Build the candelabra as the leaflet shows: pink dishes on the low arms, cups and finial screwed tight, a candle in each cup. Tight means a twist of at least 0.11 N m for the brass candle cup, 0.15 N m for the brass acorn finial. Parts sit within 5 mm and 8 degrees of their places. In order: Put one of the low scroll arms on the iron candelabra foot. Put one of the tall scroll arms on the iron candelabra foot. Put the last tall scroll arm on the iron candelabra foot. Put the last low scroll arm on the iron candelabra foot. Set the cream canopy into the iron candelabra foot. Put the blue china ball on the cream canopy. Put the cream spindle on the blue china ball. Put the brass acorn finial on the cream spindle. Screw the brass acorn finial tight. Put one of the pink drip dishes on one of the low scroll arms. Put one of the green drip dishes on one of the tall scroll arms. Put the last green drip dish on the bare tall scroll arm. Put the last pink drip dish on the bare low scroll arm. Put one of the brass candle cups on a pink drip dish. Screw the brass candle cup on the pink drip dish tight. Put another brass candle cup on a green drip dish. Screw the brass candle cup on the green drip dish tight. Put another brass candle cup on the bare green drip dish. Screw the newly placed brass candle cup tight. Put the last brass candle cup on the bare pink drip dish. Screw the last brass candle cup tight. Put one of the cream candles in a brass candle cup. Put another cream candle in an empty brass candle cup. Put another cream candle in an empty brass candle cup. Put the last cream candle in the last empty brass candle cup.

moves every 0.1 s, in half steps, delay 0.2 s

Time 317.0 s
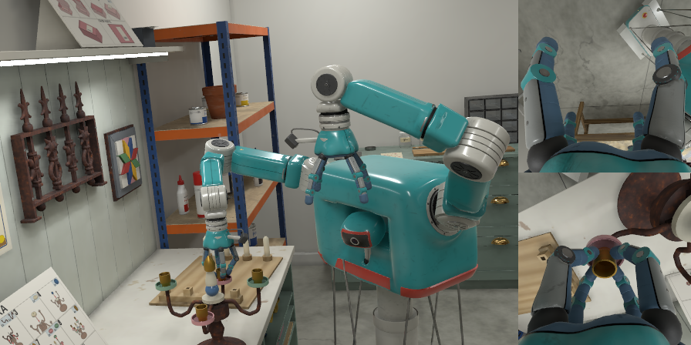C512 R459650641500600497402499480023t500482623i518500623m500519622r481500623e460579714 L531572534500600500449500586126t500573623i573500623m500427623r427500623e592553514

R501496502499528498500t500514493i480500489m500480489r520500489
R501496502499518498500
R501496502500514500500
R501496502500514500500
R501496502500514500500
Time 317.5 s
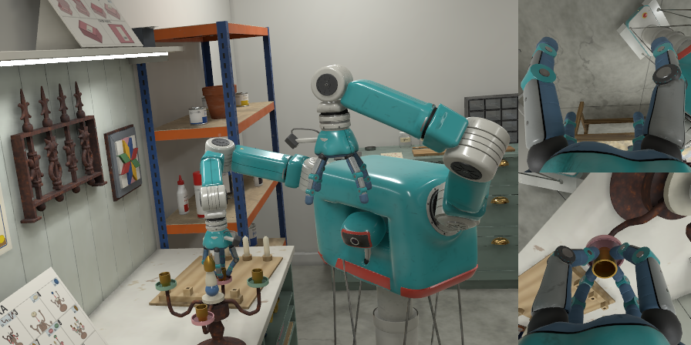C512 R458650641500600497400500509023t500482623i518500622m500518622r482500622e460578714 L531572534500600500449500586126t500573623i573500623m500427623r427500623e592553514

R501498502500500500500
hold
R503496501
hold
hold
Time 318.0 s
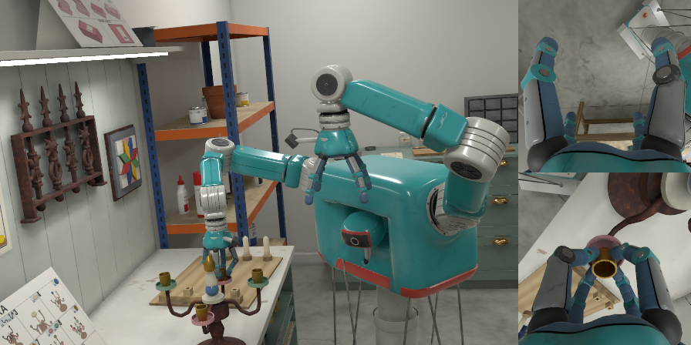C512 R458650641500600497401500513023t500482623i518500622m500518622r482500622e460578714 L531572534500600500449500586126t500573623i573500623m500427623r427500623e592553514

R501496502500502500500
R501496502500516500500
R501496502500530500500
R501496502500536500500
R501496502500536500500
R501496502500522500500
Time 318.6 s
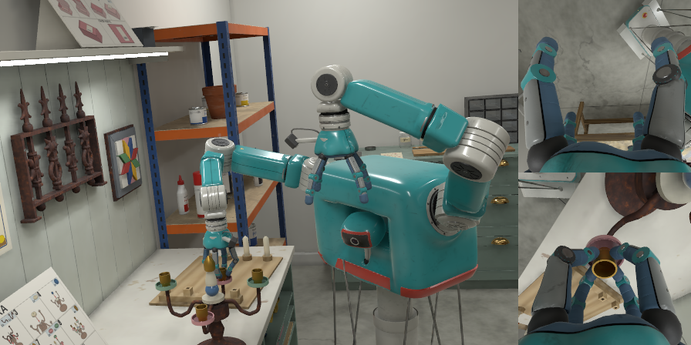C512 R459650641500600497403501524023t500482623i518500622m500518622r482500622e460578714 L531572534500600500449500586126t500573623i573500623m500427623r427500623e592553514

R501496502500508500500
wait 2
Rt500507497i490501496m500490496r510501496
Rt500501500i499500500m500499500r501500500
Rt500498500i501500500m500501500r499500500
Rt500497500i502500500m500503500r497500500
